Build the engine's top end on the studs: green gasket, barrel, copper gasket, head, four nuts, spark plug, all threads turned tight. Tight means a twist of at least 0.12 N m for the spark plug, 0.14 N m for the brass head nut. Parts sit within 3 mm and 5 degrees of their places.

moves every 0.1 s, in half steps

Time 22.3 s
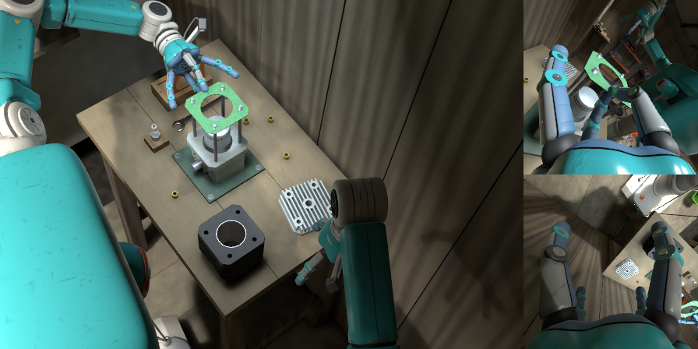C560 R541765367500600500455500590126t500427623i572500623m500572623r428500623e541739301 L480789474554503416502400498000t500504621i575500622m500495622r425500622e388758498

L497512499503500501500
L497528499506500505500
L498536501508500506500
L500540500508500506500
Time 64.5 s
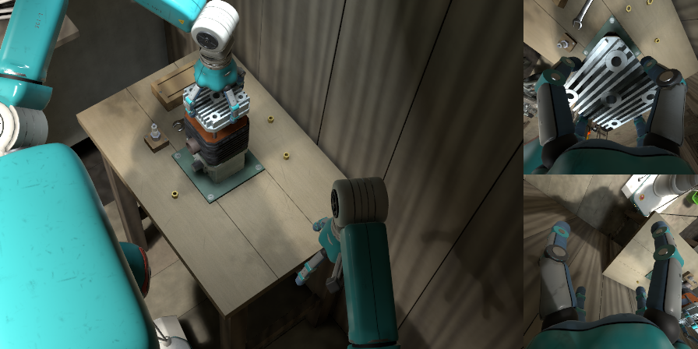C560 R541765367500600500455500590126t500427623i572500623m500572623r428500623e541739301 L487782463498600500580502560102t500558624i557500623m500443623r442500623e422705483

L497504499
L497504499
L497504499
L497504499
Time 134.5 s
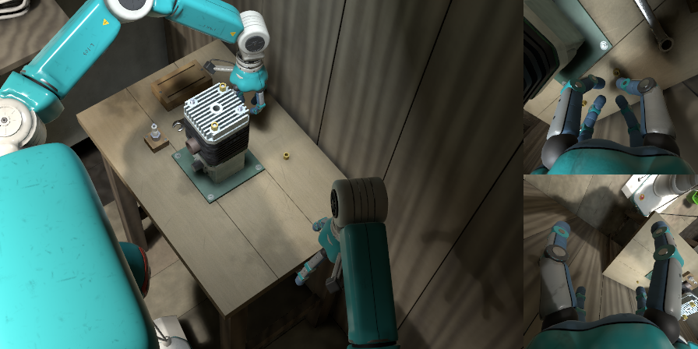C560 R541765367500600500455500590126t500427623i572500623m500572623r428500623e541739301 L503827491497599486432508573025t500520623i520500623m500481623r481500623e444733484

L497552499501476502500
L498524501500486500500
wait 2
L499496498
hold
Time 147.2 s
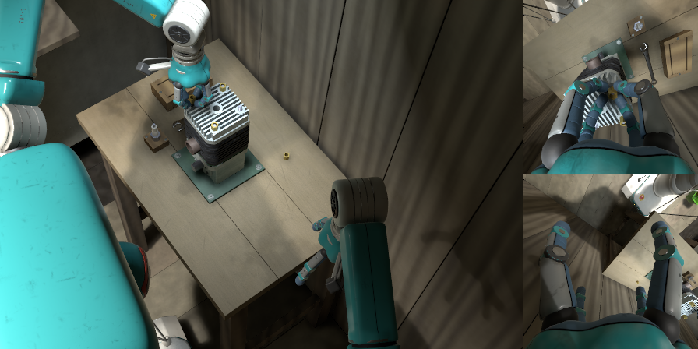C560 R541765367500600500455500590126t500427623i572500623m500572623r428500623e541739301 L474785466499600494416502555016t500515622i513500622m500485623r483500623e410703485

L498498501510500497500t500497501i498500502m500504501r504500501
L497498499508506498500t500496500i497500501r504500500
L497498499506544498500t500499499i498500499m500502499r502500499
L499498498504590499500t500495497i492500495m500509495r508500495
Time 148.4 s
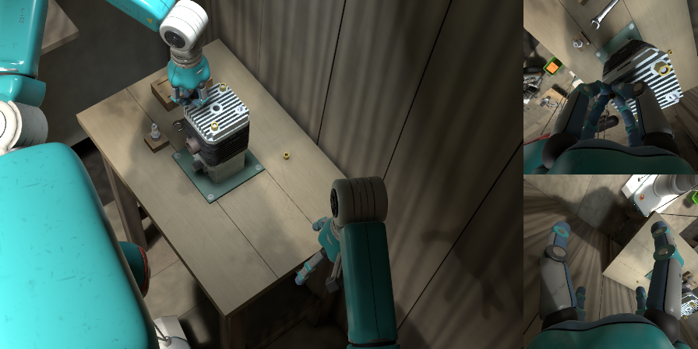C560 R541765367500600500455500590126t500427623i572500623m500572623r428500623e541739301 L474786467500600500579500561008t500511623i508500621m500490622r487500622e408711489

L499494492499620498500
L499494492499620498500
L499494492500620500500i486501491r518501490e501506504
L497494490500622500500t500487493i486501491r518501490e503504501
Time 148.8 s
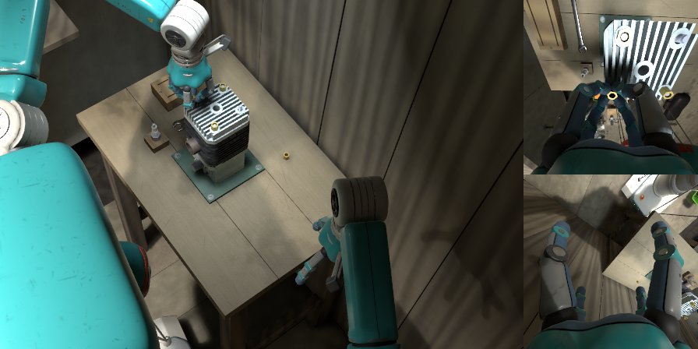C560 R541765367500600500455500590126t500427623i572500623m500572623r428500623e541739301 L474786467500600500597500477008t500511623i508500621m500490622r487500622e408713490

L497494490500622500500i486501491r518501490e501504502
L495494491500620500500t500487492i486501490r517502490e499508504
L493494492500620500500i485502490r517502490e499508504
L493494492500620500500i486502490m499515491r517502490e499510504
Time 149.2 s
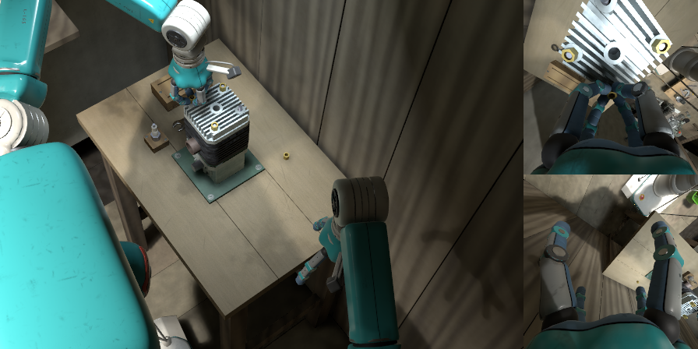C560 R541765367500600500455500590126t500427623i572500623m500572623r428500623e541739301 L475786467500600500543500410008t500511622i508500621m500490622r487500622e408714491

L492494494500620500500i485502491m499515491r517502490e499508503
L492494494500622500500i486502491r518502490e499506503
L492494494501622502500t500488493i486502491m499515491r518502490e501504502
L492494496501620502500t500490494i488502493m499513493r514502492
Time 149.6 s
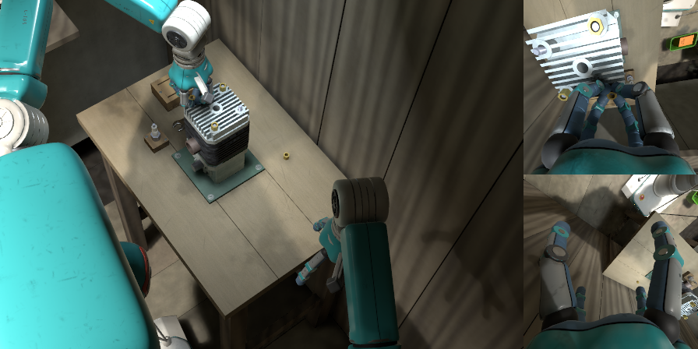C560 R541765367500600500455500590126t500427623i572500623m500572623r428500623e541739301 L475786466500600500456500410008t500511622i508500621m500489622r487500623e409716491

L493494498500620500500t500496498i495501497m500505497r506501497
L493494498500608500500t500501500i501500500m500499500r499500500
L494494500500530500500t500502500i502500500m500498500r498500500
L496494499500438500500t500503500i503500500m500497500r497500500e499490496
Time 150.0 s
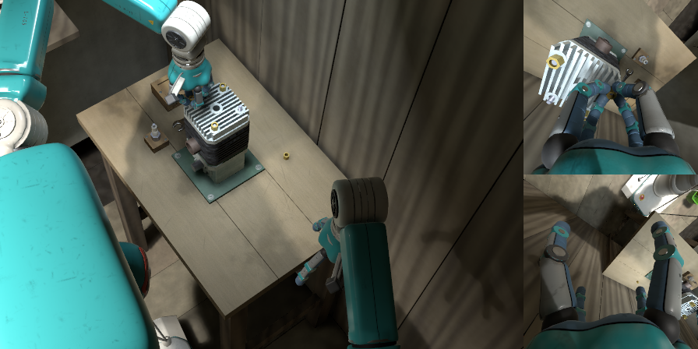C560 R541765367500600500455500590126t500427623i572500623m500572623r428500623e541739301 L474785466500600500412500453012t500512623i510500622m500487623r485500623e409718492

L496496499500390500500t500503500
L497498499500380500500r499500500
L498498501498380501500e501492496
L498498501498380501500m500501499
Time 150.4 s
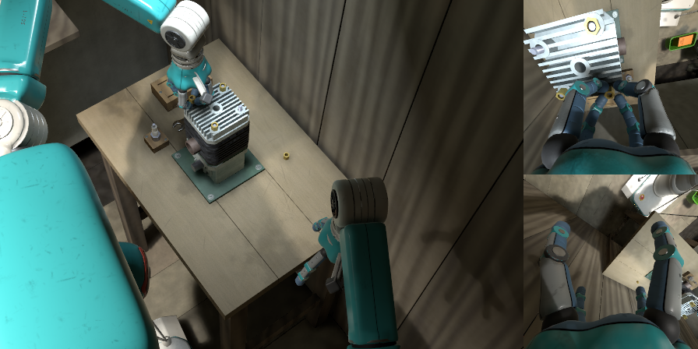C560 R541765367500600500455500590126t500427623i572500623m500572623r428500623e541739301 L474785466500600499477499403017t500515623i513500622m500485623r484500623e408716491

L497496499500380500500
L497496499500380500500i499500499
L497498499500380500500e501488496
L497498499498380501500
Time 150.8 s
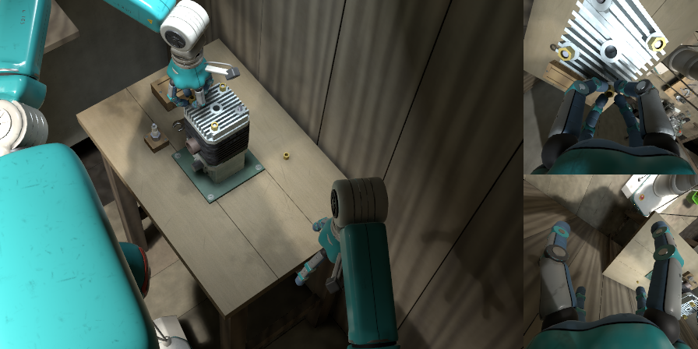C560 R541765367500600500455500590126t500427623i572500623m500572623r428500623e541739301 L474785466500600500561500421016t500515623i514500622m500485622r484500623e408714491

L497496499498380501500
L497498499500380500500i497500499e501492496
L497498499500378500500
L497496499500380500500i497500499e500486494
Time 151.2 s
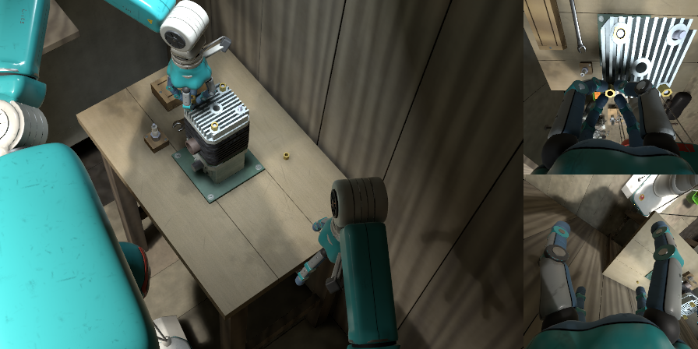C560 R541765367500600500455500590126t500427623i572500623m500572623r428500623e541739301 L474785466500600500600500499016t500515623i514500622m500485622r484500623e408712490

L497496499498380501500i496500498
L499496498500380500500
L499498498500380500500e504488492
L499498498500380500500
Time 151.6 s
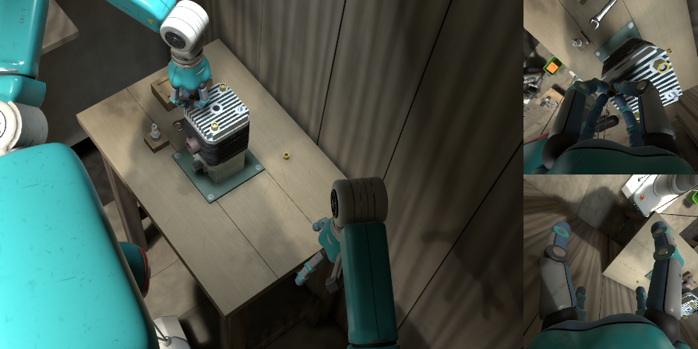C560 R541765367500600500455500590126t500427623i572500623m500572623r428500623e541739301 L474785466500600500564500577017t500516623i513500621m500485622r484500623e409710488

L499496498500380500500
L497496499498378501500e502486493
L498498501498380501500
L500498500500380500500t500501500i501500502m500501501r503500500
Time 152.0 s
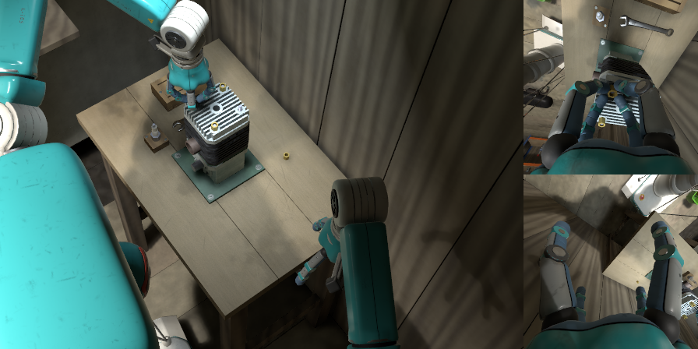C560 R541765367500600500455500590126t500427623i572500623m500572623r428500623e541739301 L474785466500600500480500598017t500516623i511500620m500485622r484500623e409707487

L499498498500380500500i505500502m500503501r504500500
L499496498500390500500i505500502r504500500e503484491
L497496499500470500500t500499500i500500501m500502499r502500499
L497496499500562500500t500493497i491500496m500508495r509500495
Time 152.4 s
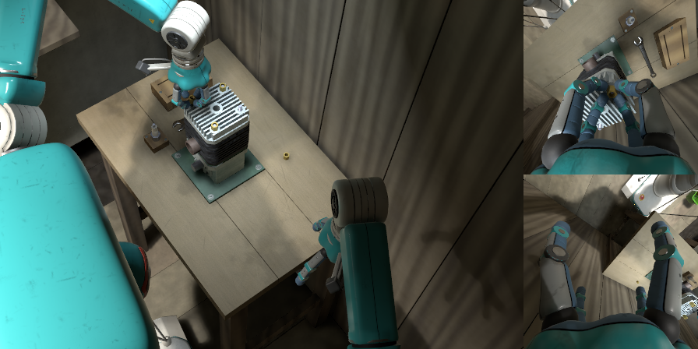C560 R541765367500600500455500590126t500427623i572500623m500572623r428500623e541739301 L474785466500600501426499567015t500516623i515500623m500488623r486500624e410705486

L496498499500608500500t500489494i483500491m500514490r516500490
L497498499500618500500t500488494i483500490m500515490r519500489e496512508
L497496499502620499500t500491495i486500492
L498496501502622499500m500513493r516500491
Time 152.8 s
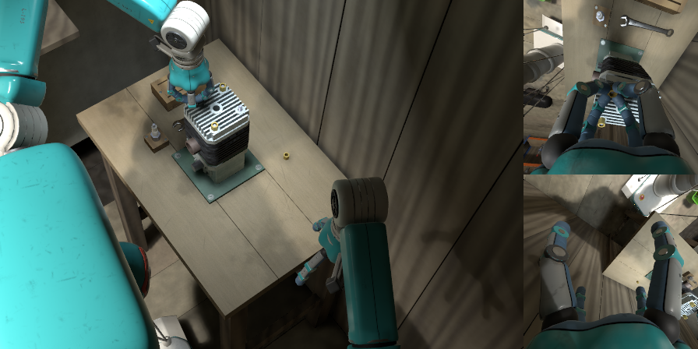C560 R541765367500600500455500590126t500427623i572500623m500572623r428500623e541739301 L474786466500600500501500600008t500513621i510500621m500491620r488500622e409708487

L498496501500622500500t500492496i489500494m500509495r513500493e495508506
L500496500499620498500t500494497i491500496m500507497r511500495
L499496498501620497500t500492496i489500494m500509495r513500493
L499496498502620499500t500493497i490500495m500508496r511500494
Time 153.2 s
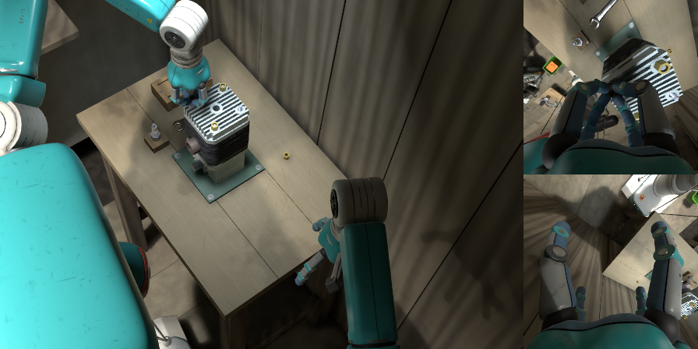C560 R541765367500600500455500590126t500427623i572500623m500572623r428500623e541739301 L474785466501600500579500562009t500513621i511500621m500491621r488500622e408711489

L501496497500620500500t500492496i488500493m500510494r513500493e501506504
L501496496500620500500t500491495i486500492m500511493r514500492
L501496496499622498500t500490494i485500491m500512492r515500491
L500496494499622498500
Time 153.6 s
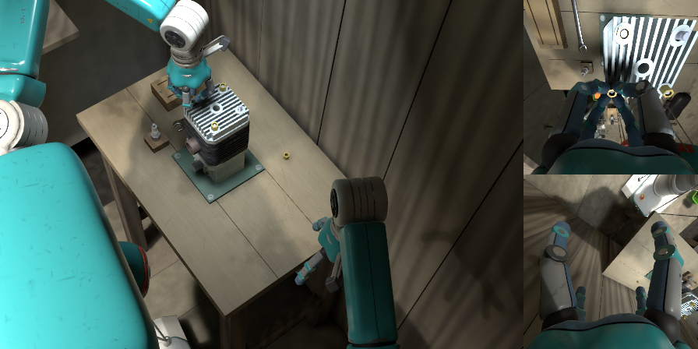C560 R541765367500600500455500590126t500427623i572500623m500572623r428500623e541739301 L474786467500600500597500477008t500513621i511500621m500491620r489500622e408713490

L500496494500620500500m500512493e501504502
L499496492502620499500
L499496492500622500500
L498496492500622500500e501508504
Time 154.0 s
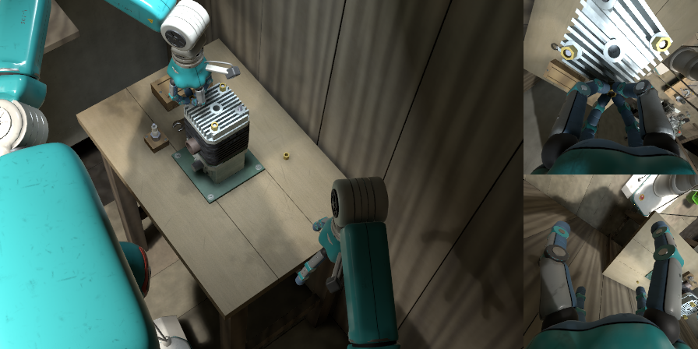C560 R541765367500600500455500590126t500427623i572500623m500572623r428500623e541739301 L474786467500600500543500410008t500512621i511500621m500491621r489500622e408715491

L498496492500620500500e501504502
L495496491500620500500e501506502
L496496493500622500500e501508504
L496496493500622500500t500493496i488500493m500511494r512500493e501508504
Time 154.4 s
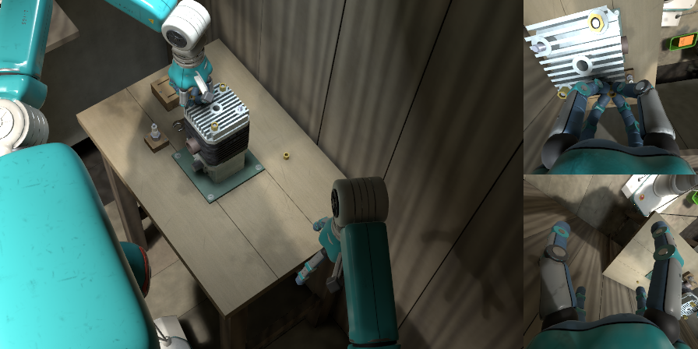C560 R541765367500600500455500590126t500427623i572500623m500572623r428500623e541739301 L475786467500600500456500410008t500512621i511500621m500491621r488500622e408716492

L494496494500620500500t500497499i495500498m500504498r505500498e501506502
L494496494500616500500t500501500i501500500m500499500r499500500
L494496494501576502500t500501500i501500500m500499500
L494496495501530502500
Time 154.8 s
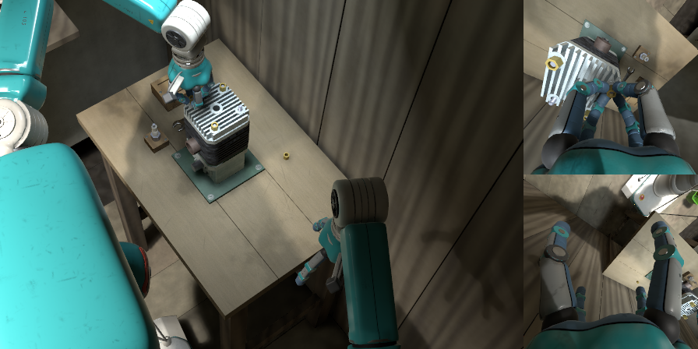C560 R541765367500600500455500590126t500427623i572500623m500572623r428500623e541739301 L474785466500600500406500465012t500513621i512500622m500488622r486500623e408718492

hold
Lt500499500
L497498497500494500500m500503498
L497498497500454500500
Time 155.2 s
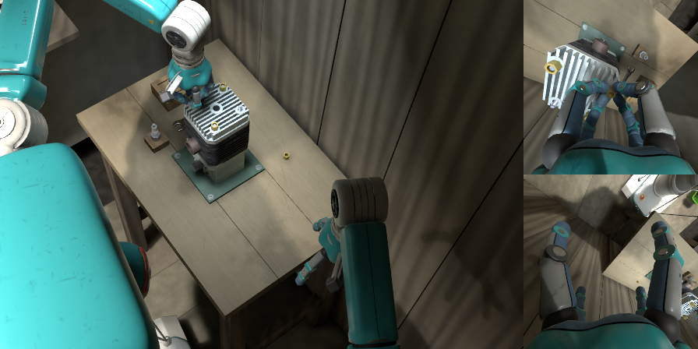C560 R541765367500600500455500590126t500427623i572500623m500572623r428500623e541739301 L474785466499600500406499467012t500513621i512500622m500487622r486500622e409718492

L497498499500408500500r502500499
L497496499500386500500m500504498e499490496
L496496499500380500500
L496498499500380500500m500505498r502500499
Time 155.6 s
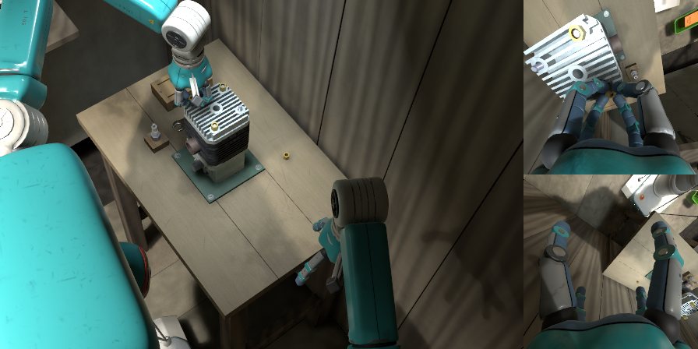C560 R541765367500600500455500590126t500427623i572500623m500572623r428500623e541739301 L474785466499600500456500410012t500512621i512500622m500487622r487500622e409716491

L496498499500380500500r501500499e501490496
L497496497500380500500m500506497
L497496497500378500500m500506497
L497498497500378500500r500500501e501490496
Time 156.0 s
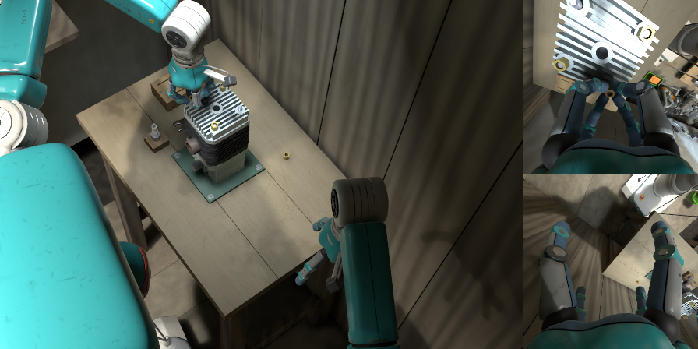C560 R541765367500600500455500590126t500427623i572500623m500572623r428500623e541739301 L474785466499600500542500409012t500512621i513500622m500487622r487500621e409715491

L497498497500380500500m500507497
L497496497500380500500i498500499
L497496497500380500500e501490496
L499496496500380500500m500506497
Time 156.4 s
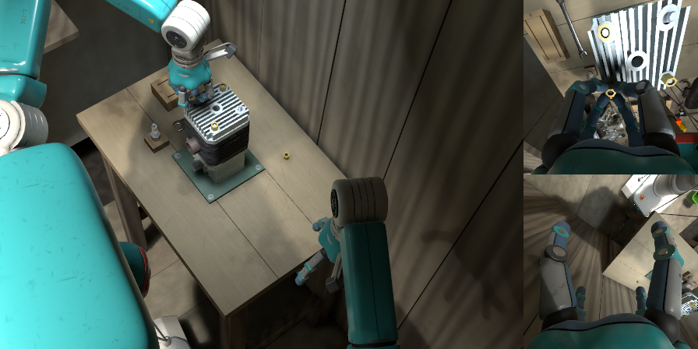C560 R541765367500600500455500590126t500427623i572500623m500572623r428500623e541739301 L474785466499600500597501476011t500513622i514500622m500489621r487500622e409713490

L499496496500380500500
L499498498500380500500t500499499i497500498e502488493
L499498498500380500500
L499496498502380499500
